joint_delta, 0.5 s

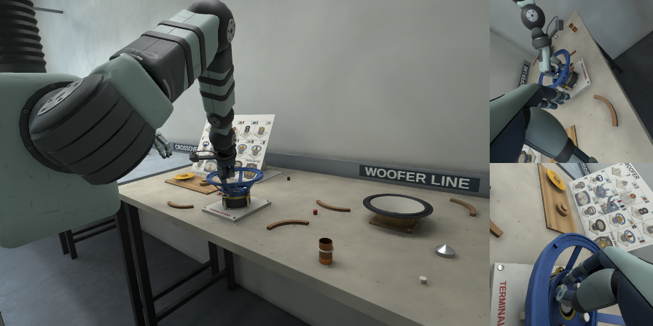R joints 127 -11 29 97 3 6 -24, 515 76 79, 3 3 -100, 72 69 4, 1, tips 14 28 104, 14 47 106, 5 37 55, -8 36 48. L joints 155 75 32 110 57 -37 -118, 411 320 173, 1 0 -100, -34 94 -1, 81, tips 13 18 100, 17 -93 103, 3 -97 101, -11 -97 98. Torso joints 742. Base. Camera -46 -558 351, 70 68 -23, 68 -73 -7

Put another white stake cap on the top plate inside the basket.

R495501498500493505494499t501507498i501493498m500500500r500500500 Lt500500500i501497498m500501500r500499500 B500500500
